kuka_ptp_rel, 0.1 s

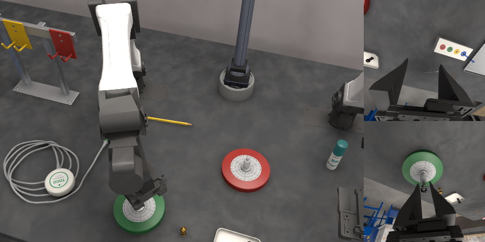R joints 20 26 82 61 83 -28, 434 -168 78, 15 17 -97, -75 66 0, 25. L joints 0 26 75 80 88 0, 397 295 111, -3 -3 -100, 0 100 -3, 75. Camera 814 34 827, -62 -15 -77, -22 97 -2

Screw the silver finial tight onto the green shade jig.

R: PTP_REL {A1 -0.07, A2 0.40, A3 -0.95, A4 2.37, A5 -1.99, A6 -13.09}
